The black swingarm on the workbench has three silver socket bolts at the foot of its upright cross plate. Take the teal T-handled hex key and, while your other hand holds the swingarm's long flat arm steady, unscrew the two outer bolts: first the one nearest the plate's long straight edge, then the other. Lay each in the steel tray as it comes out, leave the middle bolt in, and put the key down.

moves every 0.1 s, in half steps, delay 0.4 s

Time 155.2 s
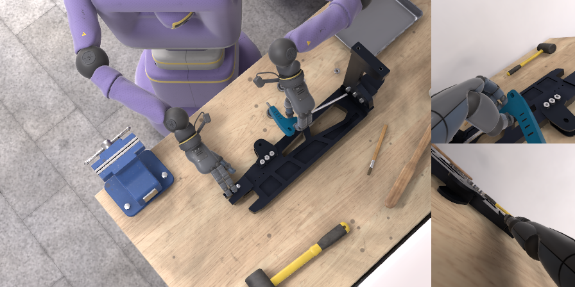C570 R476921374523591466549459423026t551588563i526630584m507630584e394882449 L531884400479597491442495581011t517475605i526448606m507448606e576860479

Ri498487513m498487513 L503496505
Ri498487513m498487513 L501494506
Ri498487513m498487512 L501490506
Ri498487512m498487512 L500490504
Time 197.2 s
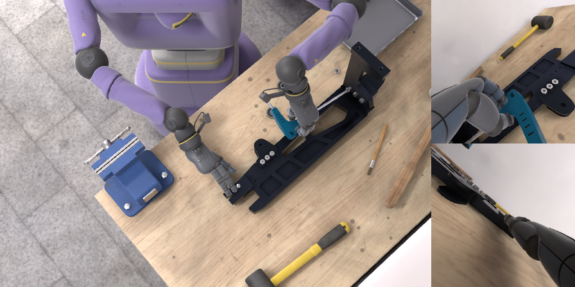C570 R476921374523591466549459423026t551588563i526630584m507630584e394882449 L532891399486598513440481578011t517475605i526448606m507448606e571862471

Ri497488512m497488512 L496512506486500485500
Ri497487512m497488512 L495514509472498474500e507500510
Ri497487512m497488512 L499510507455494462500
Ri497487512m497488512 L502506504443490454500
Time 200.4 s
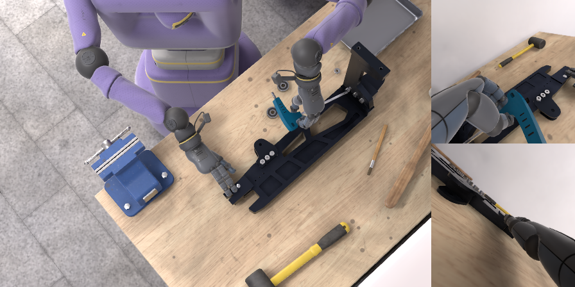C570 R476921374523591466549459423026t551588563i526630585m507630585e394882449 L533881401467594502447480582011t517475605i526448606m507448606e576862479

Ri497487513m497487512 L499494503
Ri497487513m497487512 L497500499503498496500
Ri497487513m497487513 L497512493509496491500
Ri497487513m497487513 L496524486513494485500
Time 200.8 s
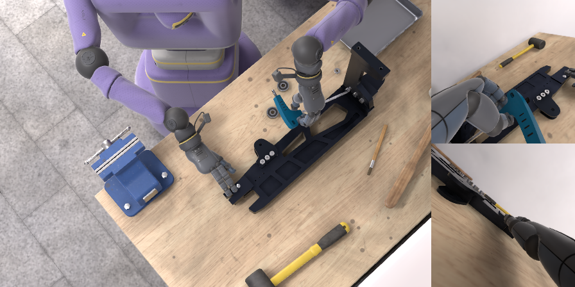C570 R476921374523591466549459423026t551588563i526630585m507630585e394882449 L533880402467594502447480582011t517475605i526448606m507448606e576862479

Ri497487513m497487513 L496532486514494482500
Ri497487513m497487513 L498534487512494483500t505464481
Ri497487513m497487513 L497532493510496484500
Ri497487513m497487512 L493530503508502485500
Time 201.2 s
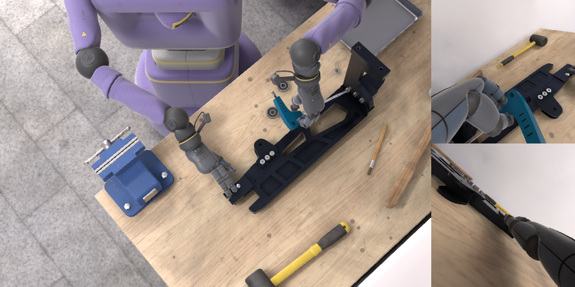C570 R476921374523591466549459423026t551588563i526630584m507630584e394882449 L533884400474596507443479579011t517475605i526448606m507448606e574861476

Ri497487512m497487512 L493518508504504489500
Ri497487512m497488512 L498506505502502495500
Ri497487512m497487512
Ri497487512m497487512
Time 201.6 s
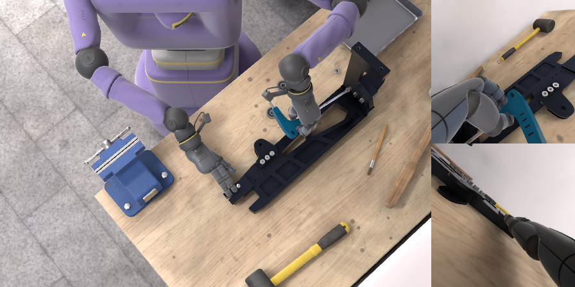C570 R476921374523591466549459423026t551588563i526630585m507630585e394882449 L532890399484598513440480577011t517475605i526448606m507448606e571862471

Ri497487513m497487512
Ri497487513m497487512 L498504505494500492500e501496502
Ri497487513m497487512 L496512506482500480500
Ri497487513m497487512 L497512508466498470500
Ri497487513m497487512 L501510506450492460500
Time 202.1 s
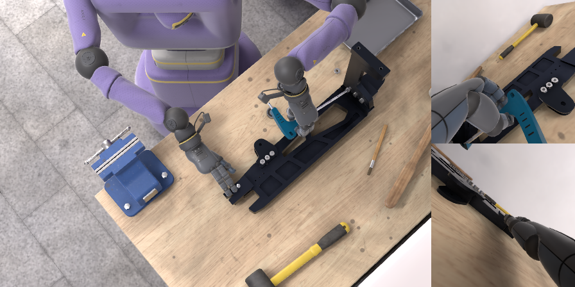C570 R476921374523591466549459423026t551588563i526630585m507630585e394882449 L532891399486598514440481578011t517475605i526448606m507448606e571862470

Ri497487513m497487513 L502506504440488453500
Ri497487513m497487513 L502506504437488450500
Ri497487513m497487513 L502506504439490451500
Ri497487513m497487513 L500508504443492454500e485522478
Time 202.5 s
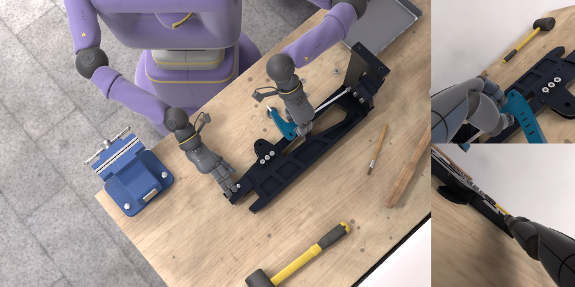C570 R476921374523591466549459423026t551588563i526630584m507630584e394882449 L532893399502600495438505578011t518475605i526448606m507448606e572863472

Ri497487513m497487513 L497506504453494462500
Ri497487513m497487513 L498504505467496472500
Ri497487513m497487512 L493502499
Ri497487512m497488512 L484500490502500499500
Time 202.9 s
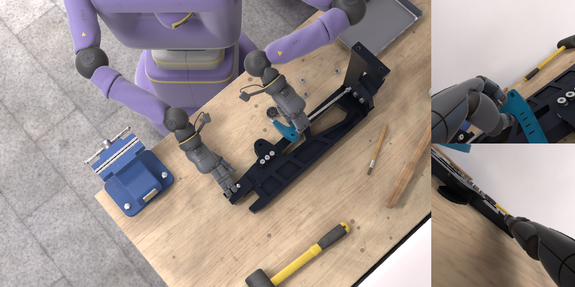C570 R476921374523591466549459423026t551588563i526630584m507630584e394882449 L533895398537581455444558559011t518475605i526448606m507448606e570868469

Ri497488512m497488512 L478496491520504515500
Ri497487512m497488512 L479492497534510526500
Ri497487512m497488512 L484484503547514538500
Ri497487512m497488512 L486480509555518547500e522468527
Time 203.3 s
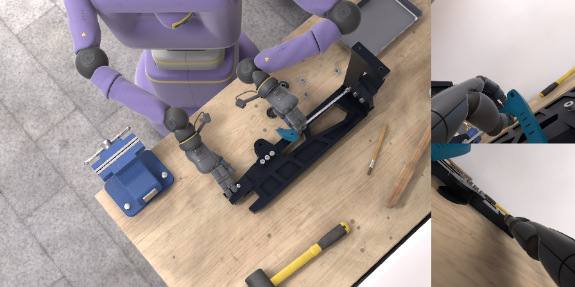C570 R476921374523591466549459423026t551588563i526630585m507630585e394882449 L532896398550564442453576544011t517475605i526448606m507448606e567870465

Ri497487512m497488512 L487478510560520551500
Ri497487512m497488512 L492476511562520552500
Ri497487512m497488512 L495476509562520552500
Ri497487512m497488512 L502478508547516544500
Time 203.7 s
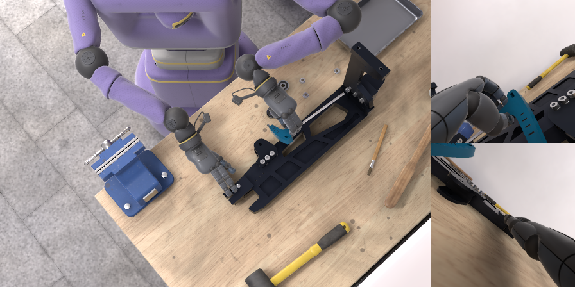C570 R476921374523591466549459423026t551588563i526630585m507630585e394882449 L528895398530587461444549566011t517475605i526448606m507448606e570866469

Ri497487512m497488512 L508478507529510533500
Ri497487512m497488512 L518474505509500524500
Ri497487512m497488512 L526468499494492520500
Ri497487512m497488512 L528468498489490519500
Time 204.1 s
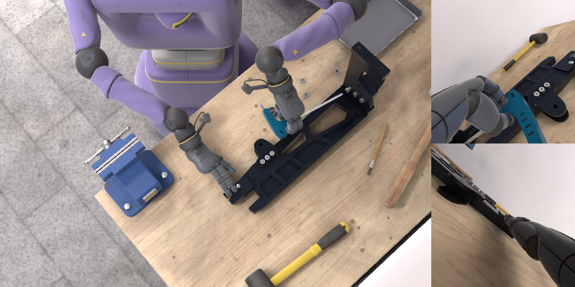C570 R476921374523591466549459423026t551588563i526630585m507630585e394882449 L526890401488599505448489585011t517475605i526448606m507448606e572862472

Ri497487512m497488512 L524470500490490516500
Ri497487512m497488511 L516482501494494510500
Ri497487512m497488511 L507492501
Ri497487512m497488511 L502496504
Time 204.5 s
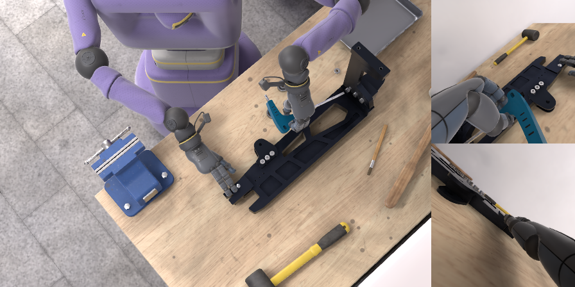C570 R477921374523591466549459423026t551588563i526630585m507630585e394882449 L530884401473596506448480583011t517475605i526448606m507448606e575862477

Ri497487512m497488512
Ri497487513m497487512 L501492506
Ri497486513m497487513 L501490506
Ri497486513m497487513 L501488506
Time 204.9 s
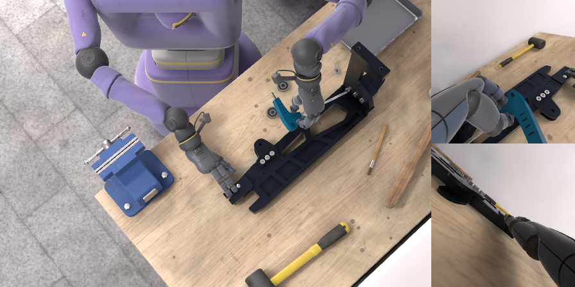C570 R477921374523591466549459423026t551588563i526630584m507630584e394882449 L533881401467594502447480582011t517475605i526448606m507448606e576863479

Ri497486513m497487513 L500490504502500499500
Ri497486513m497487513 L498496501504498498500
Ri497486513m497487513 L496506497505498496500
Ri497486513m497487513 L494518492508496489500
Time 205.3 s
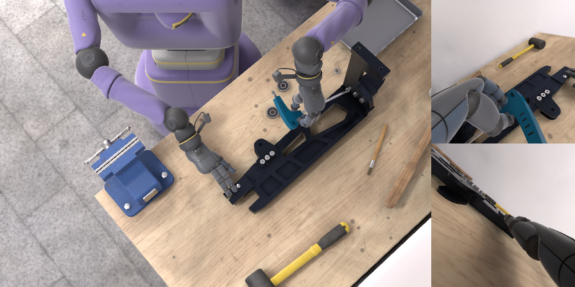C570 R476921374523591466549459423026t551588563i526630584m507630584e394882449 L533880402467594502447480582011t517475605i526448606m507448606e576862479

Ri497487513m497487513 L494528487512494483500e482494471
Ri497487513m497487513 L498532486514492482500e478492468
Ri497487513m497487513 L501532488512494483500
Ri497486513m497487513 L496532497510500484500
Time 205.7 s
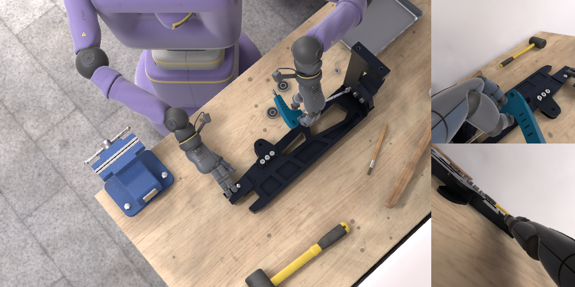C570 R476921374523591466549459423026t551588563i526630584m507630584e394882449 L533881402469595504446479581011t517475605i526448606m507448606e575862477

Ri497487513m497487512 L491526504508504485500
Ri497487513m497487513 L494516507
Ri497487513m497487512
Ri497487513m497487512 L502498504499500498500
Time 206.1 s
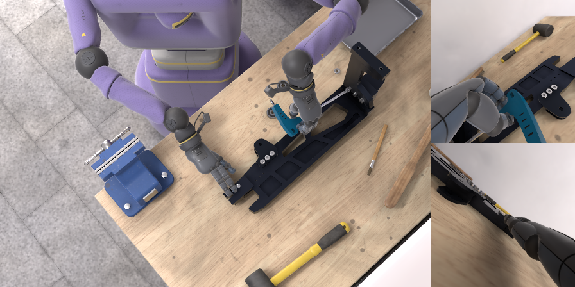C570 R476921374523591466549459423026t551588563i526630585m507630585e394882449 L533888399480597511440479577011t517475605i526448606m507448606e571861472

Ri497487512m497487512
Ri497487512m497487512
Ri497487512m497487512 L502500504499500498500
Ri497487512m497487512 L498508505490500489500
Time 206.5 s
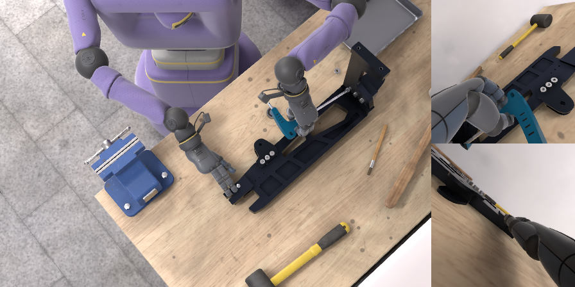C570 R476921374523591466549459423026t551588563i526630585m507630585e394882449 L532891399486598513440481578011t517475605i526448606m507448606e571862471

Ri497487512m497487512 L497514508479498479500
Ri497487513m497487512 L499512507462494467500
Ri497487513m497487513 L502508504446490457500
Ri497487513m497487513 L502506504439490451500
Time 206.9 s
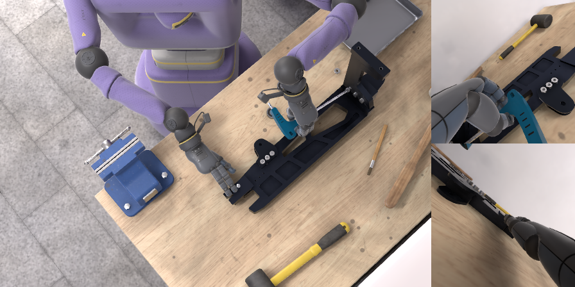C570 R476921374523591466549459423026t551588563i526630585m507630585e394882449 L532891399488598512440483578011t517475605i526448606m507448606e571862471

Ri497487513m497487513 L502506504437490450500
Ri497487513m497487513 L502506504439490451500e486522480
Ri497487513m497487512 L500508504444492456500
Ri497487513m497487512 L498506505457496465500
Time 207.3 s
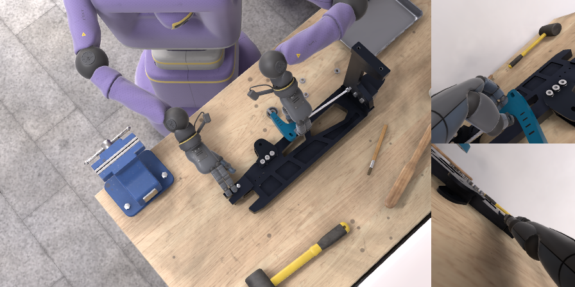C570 R476921374523591466549459423026t551588563i526630585m507630585e394882449 L532894399518595476438530572011t518475605i526448606m507448606e572865472

Ri497487513m497487512 L495504504471498476500
Ri497487513m497487512 L489500496491498491500
Ri497487512m497487512 L483498488509498505500
Ri497487512m497487512 L478494491524504517500
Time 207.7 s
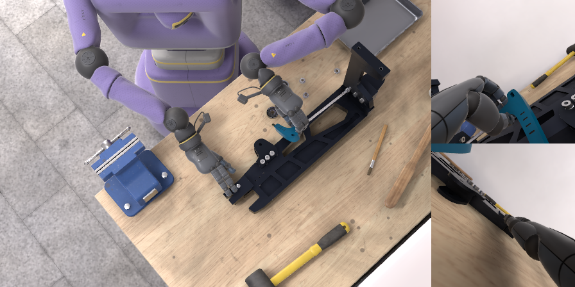C570 R476921374523591466549459423026t551588563i526630585m507630585e394882449 L533895398546569444451572548011t518475605i526448606m507448606e569870468

Ri497487512m497488512 L479490499536512529500e510476511
Ri497487512m497488512 L486484507550516540500
Ri497487512m497488512 L487480510558518548500
Ri497487512m497488512 L490478511562520552500
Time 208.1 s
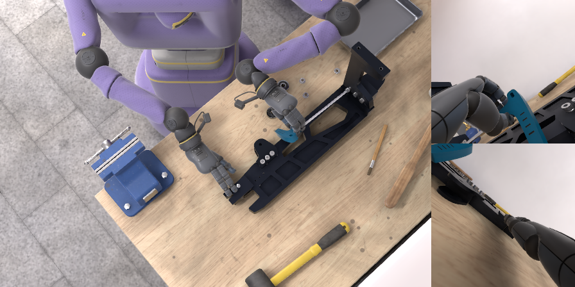C570 R477921374523591466549459423026t551588563i526629585m507629585e394882449 L530896397545571447450570551011t517475605i526448606m507448606e567870465

Ri497487512m497488512 L492476511563522554500
Ri497487512m497488512 L495476509557520550500
Ri497487512m497488512 L503478507541514540500
Ri497487512m497488512 L512478506524506531500
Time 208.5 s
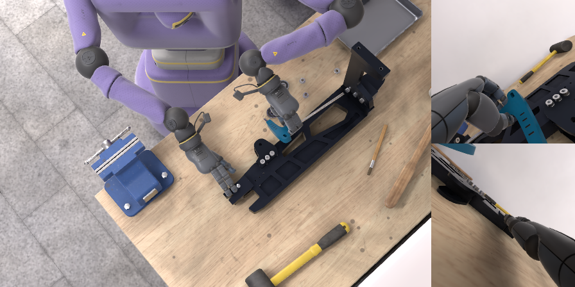C570 R476921374523591466549459423026t551588563i526630585m507630585e394882449 L527893399512597478442525578011t517475605i526448606m507448606e571865470

Ri497487512m497488512 L521472503505498524500
Ri497488512m497488512 L526466499493492519500
Ri497488512m497488512 L528468498488490517500
Ri497488512m497488512 L521474499492490515500
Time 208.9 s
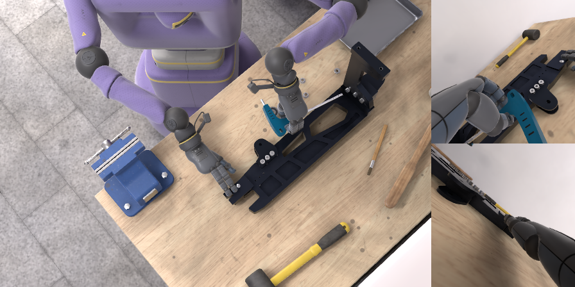C570 R476921374523591466549459423026t551588563i526630585m507630585e394882449 L526889401483598508449484585011t517475605i526448606m507448606e572863473

Ri497487513m497488512 L513486500
Ri497487513m497487512 L505494502
Ri497487513m497487512 L500496504
Ri497487513m497487513 L501494506
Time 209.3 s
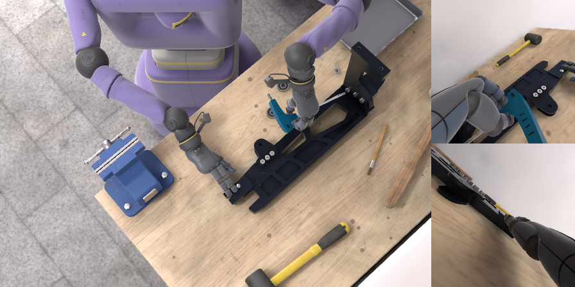C570 R476921374523591466549459423026t551588563i526630584m507630584e394882449 L532882401468595503447480582011t517475605i526448606m507448606e576863478

Ri497487513m497487512 L501492506
Ri497487513m497487512 L501490506t503464481m500515492
Ri497487513m497487512 L501490506
Ri497487513m497487512 L500492504
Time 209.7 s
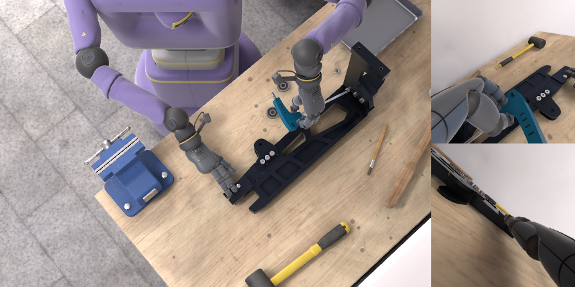C570 R476921374523591466549459423026t551588563i526630585m507630585e394882449 L533881401467594502447479582011t517475605i526448606m507448606e576863479

Ri497487513m497487512 L498498501501498497500
Ri497487513m497487512 L497508495506498493500e491492486
Ri497487513m497487512 L495520489509496487500
Ri497487513m497487512 L496528486512494483500
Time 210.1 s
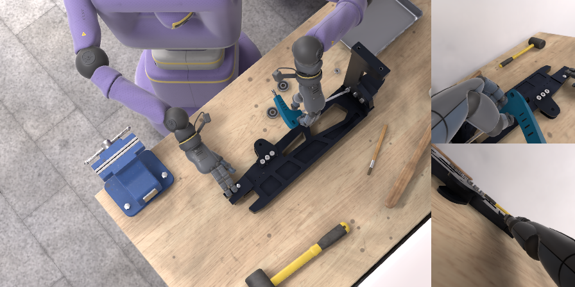C570 R476921374523591466549459423026t551588563i526630584m507630584e394882449 L533880402467594502447479582011t517475605i526448606m507448606e576862479

Ri497487513m497487512 L498534486514492482500
Ri497487513m497487512 L499534489513494485500
Ri497487513m497487512 L496530500508500485500
Ri497487513m497487512 L493522508505504487500
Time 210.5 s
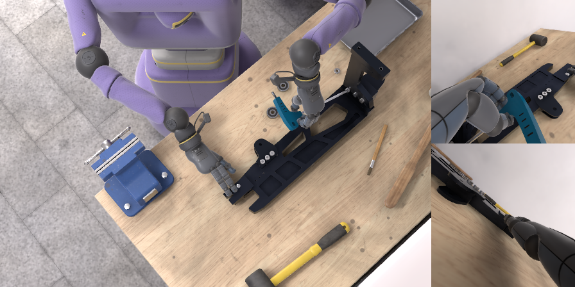C570 R476921374523591466549459423026t551588563i526630585m507630585e394882449 L533883401473596506444479580011t517475605i526448606m507448606e574861475

Ri497487513m497487512 L494512507503504492500
Ri497487513m497487512
Ri497487513m497487512
Ri497487513m497487512
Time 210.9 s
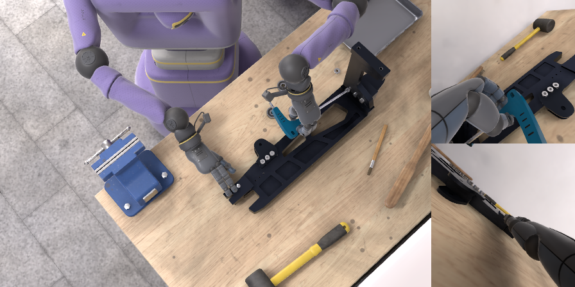C570 R476921374523591466549459423026t551588563i526630585m507630585e394882449 L532890399485598513440480578011t517475605i526448606m507448606e571862471

Ri497487513m497487512 L502500504496500495500
Ri497487513m497487512 L499510507487500486500
Ri497487513m497487512 L497514508475498474500
Ri497487513m497487512 L501512506458494462500
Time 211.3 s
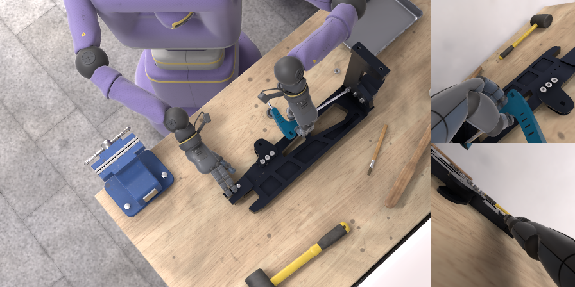C570 R476921374523591466549459423026t551588563i526630585m507630585e394882449 L532891399486598513440481578011t517475605i526448606m507448606e571862471

Ri497487513m497487512 L503508505444490456500
Ri497487513m497487512 L503506505437488452500e498514496
Ri497487513m497487512 L502506504437490450500
Ri497487513m497487512 L502506504440492453500
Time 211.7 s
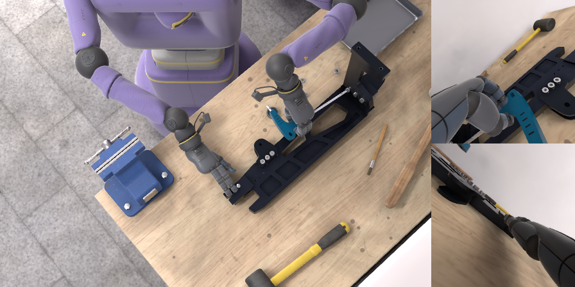C570 R476921374523591466549459423026t551588563i526630585m507630585e394882449 L532894399507599489437513577011t517475605i526448606m507448606e572864472

Ri497487513m497487512 L502508504449494458500
Ri497487513m497487512 L500504504460494468500
Ri497487513m497487512 L495502503475496481500
Ri497487513m497487512 L488500494495498494500
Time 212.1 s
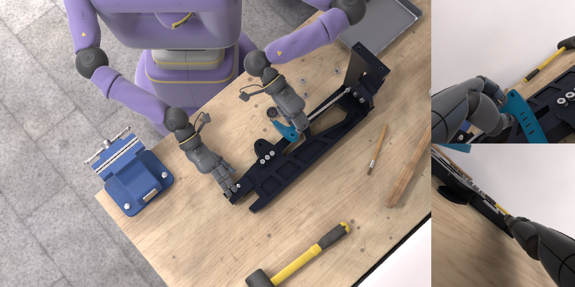C570 R476921374523591466549459423026t551588563i526630585m507630585e394882449 L533895398540577450446563555011t517475605i526448606m507448606e571868470

Ri497487513m497487512 L481498489512502507500
Ri497487512m497487512 L477492493528508522500e499480498
Ri497487512m497487512 L480486501542512533500e510472511
Ri497487512m497487512 L486482509553516541500e521470525
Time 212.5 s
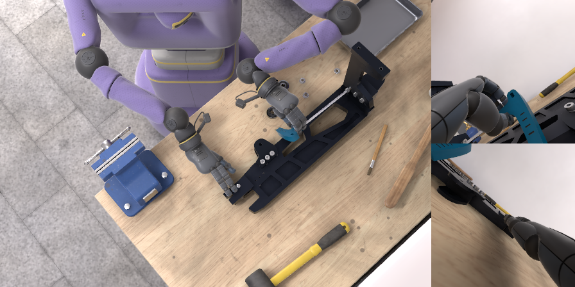C570 R477921374523591466549459423026t551588563i526630585m507630585e394882449 L532896398550565442453576544011t517475605i526448606m507448606e567872466

Ri497487513m497487512 L487480510559520549500
Ri497486513m497487513 L490478511562522552500
Ri497486513m497487513 L494476510563522554500
Ri497487513m497487513 L497476508554518548500
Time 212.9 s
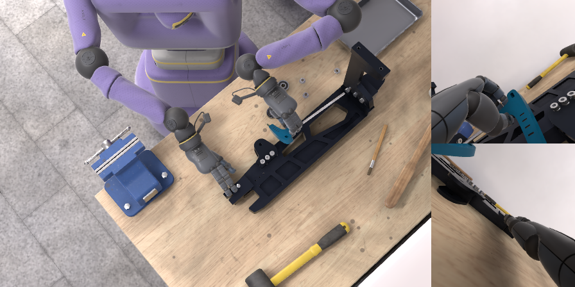C570 R477921374523591466549459423026t551588563i526629585m507629585e394882449 L528894398524591466443542570011t517475605i526448606m507448606e569867468

Ri497487513m497487513 L503478507538512537500
Ri497487513m497487512 L513478505517504527500
Ri497487513m497487512 L525470501500494522500
Ri497487513m497487512 L529466500492490520500
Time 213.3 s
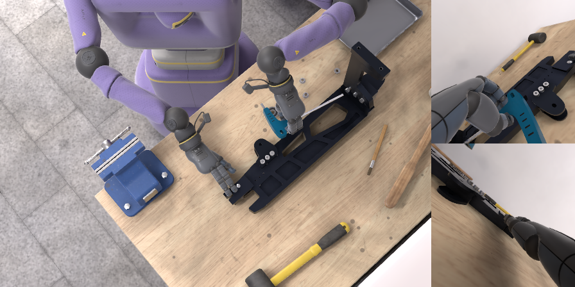C570 R476921374523591466549459423026t551588563i526630585m507630585e394882449 L526890401487599506448488585011t517475605i526448606m507448606e572863472

Ri497487513m497487512 L528468498488490517500
Ri497487513m497487512 L520478499492492511500
Ri497487513m497487512 L509490500
Ri497487513m497487512 L502496504
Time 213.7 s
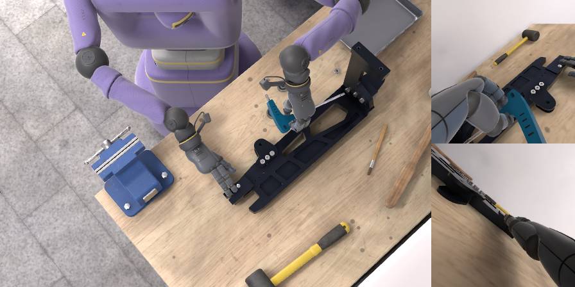C570 R477921374523591466549459423026t551588563i526630585m507630585e394882449 L530884401472596506449479583011t517475605i526448606m507448606e574863476

Ri497487512m497487512 L500496504500500500500
Ri497487512m497487512 L501494506
Ri497487512m497487512 L501490506
Ri497487512m497487512 L501490506
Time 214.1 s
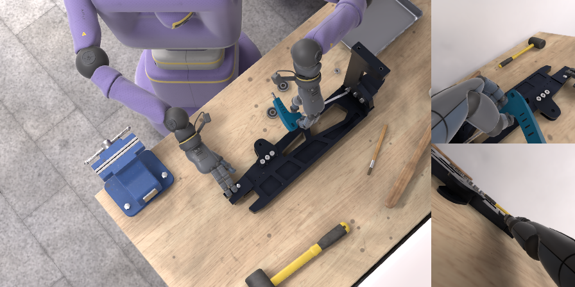C570 R477921374523591466549459423026t551588563i526630585m507630585e394882449 L533882401467594502447480582011t517475605i526448606m507448606e576863479

Ri497487513m497487512 L501490506
Ri497487513m497487513 L499494503502500499500
Ri497486513m497487513 L497500499503498496500
Ri497487513m497487513 L497512493507496492500
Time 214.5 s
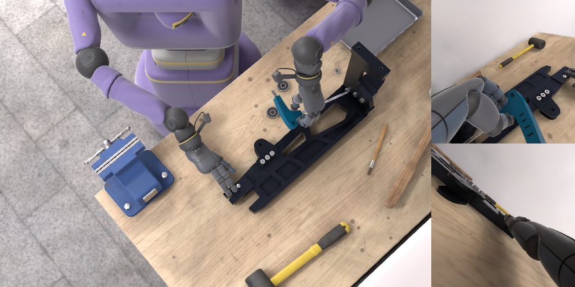C570 R477921374523591466549459423026t551588563i526630585m507630585e394882449 L533880402467594502447480582011t516475605i526448606m507448606e576863479

Ri497487513m497487513 L497524488511494486500
Ri497487513m497487513 L498532486514492482500
Ri497487513m497487513 L500534487514492482500e478494468
Ri497487513m497487512 L499532494512496483500
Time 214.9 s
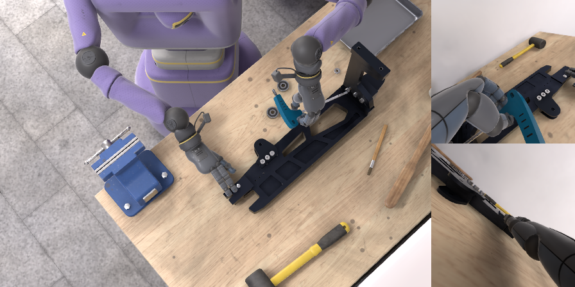C570 R476921374523591466549459423026t551588563i526630585m507630585e394882449 L533881401469595504446479581011t516475605i526448606m507448606e575862478

Ri497487512m497488512 L495528504508502485500
Ri497487512m497488512 L495522509506504488500
Ri497487512m497487512
Ri497487512m497487512 L504502505501500497500
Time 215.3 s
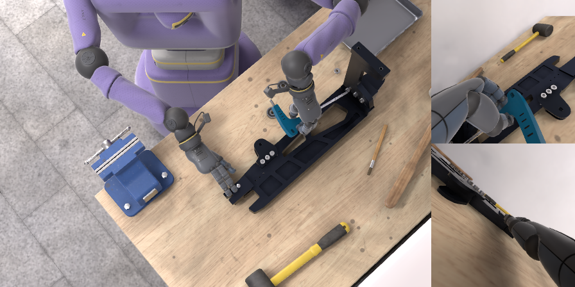C570 R476921374523591466549459423026t551588563i526630584m507630584e394882449 L532888399481597511440479577011t517475605i526448606m507448606e571862472

Ri497487513m497487512 Lt505464481
Ri497487513m497487512
Ri497487513m497487512 L503500501
Ri497487513m497487512 L499500498
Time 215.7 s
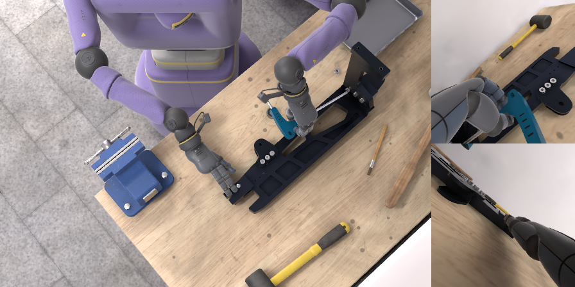C570 R476921374523591466549459423026t551588563i526630585m507630585e394882449 L531891399486598513441481578011t517475605i526448606m507448606e571862471

Ri497487513m497487512 L492498497
Ri497487513m497487512 L485496496500502500500
Ri497487513m497487512 L476492500499508503500
Ri497487513m497487512 L470490507496514506500
Ri497487513m497487513 L473490513496514506500
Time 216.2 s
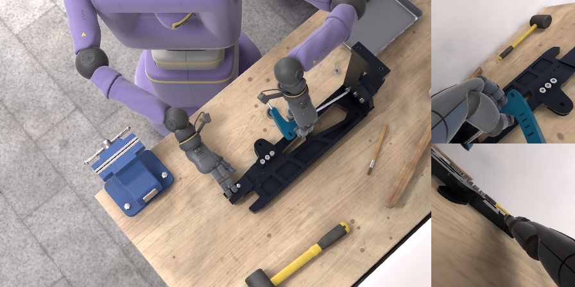C570 R477921374523591466549459423026t551588563i526630584m507630584e394882449 L531891399486598514441481578011t517475605i526448606m507448606e570862470

Ri497487513m497487513 L479492512496512506500
Ri497487513m497487513 L486494507
Ri497487513m497487513 L493496503501504502500
Ri497487513m497487512
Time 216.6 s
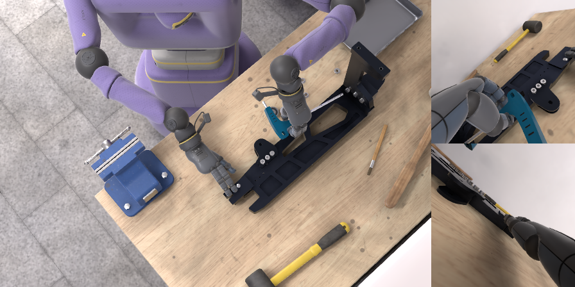C570 R477921374523591466549459423026t551588563i526630584m507630584e394882449 L525890400483598513449480583011t517475605i526448606m507448606e570862470

Ri497487513m497487512 L498498501500500500500
Ri497487513m497487512
Ri497487513m497487512
Ri497487512m497487512 L512488501496498506500
